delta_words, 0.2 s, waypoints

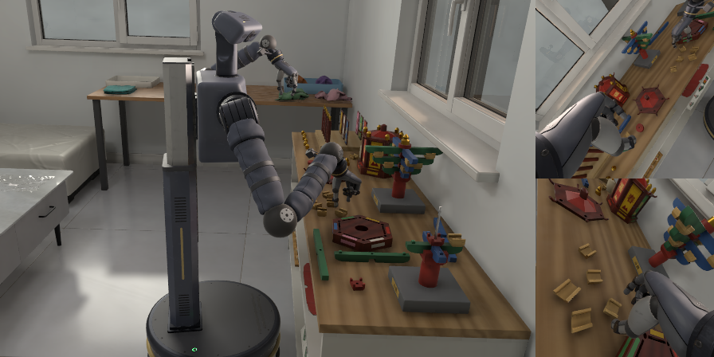R 278 636 1506, 0 100 -1, 71 0 70, 35, tips 15 12 124, 15 81 125, 7 44 74, -10 40 66, -21 39 60. L 93 363 2036, 0 100 0, -91 0 42, 21, tips 15 -22 124, 15 -72 125, 7 -44 74, -10 -40 66, -22 -39 59. Base. Camera 694, 1 35 94, 100 -3 0

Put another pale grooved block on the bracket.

R right 1 up 1 near 1 tipaway 0 open 1t500500500m500500500r500500500l500500500 L right 1 down 1 near 1 close 1t501501500i500500500m500500500r500500500l500500500
